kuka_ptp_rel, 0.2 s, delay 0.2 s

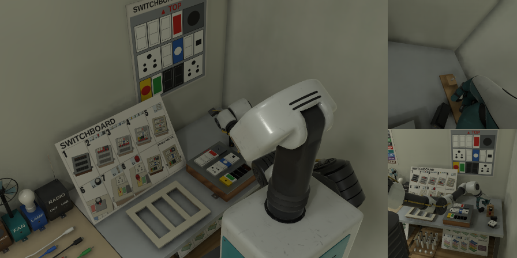R joints 46 18 44 -6 -58 32, 634 -468 53, 0 0 -100, 77 -64 0, 35, tips 15 12 124, 16 81 126, 6 43 74, -9 40 66, -21 39 59. Torso joints 368. Base. Camera -253 372 1051, 63 -46 -63, -59 -81 0

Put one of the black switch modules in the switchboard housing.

PTP_REL {A1 0.46, A2 -0.20, A3 -2.11, A4 -0.42, A5 1.66, A6 0.33}
GRIP(29.3)
SET_thumb({thumb_x 0.0, thumb_y 6.0, thumb_z 0.0})
SET_index({index_x -0.2, index_y -5.2, index_z 0.0})
